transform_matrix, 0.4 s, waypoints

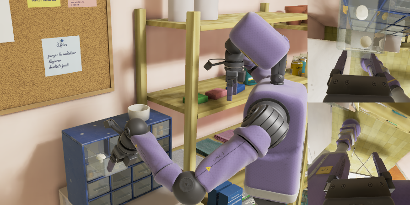R 184 -196 422, 0 0 -100, 0 -100 0, 68. L 449 174 265, 48 -24 -84, -45 -89 -1, 55. Camera -44 994 779, 39 -87 -31, -91 -41 -1
right matrix: 1.000 0.001 -0.002 0.184 0.001 -1.000 -0.001 -0.196 -0.002 0.001 -1.000 0.422; gripper: 0.068
left matrix: 0.749 -0.454 0.482 0.449 -0.387 -0.891 -0.238 0.174 0.538 -0.008 -0.843 0.265; gripper: 0.055

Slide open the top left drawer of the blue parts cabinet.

right matrix: 1.000 0.001 -0.003 0.184 0.001 -1.000 0.000 -0.195 -0.003 0.000 -1.000 0.422
left matrix: 0.747 -0.455 0.485 0.451 -0.382 -0.891 -0.247 0.173 0.544 -0.001 -0.839 0.265; gripper: 0.068
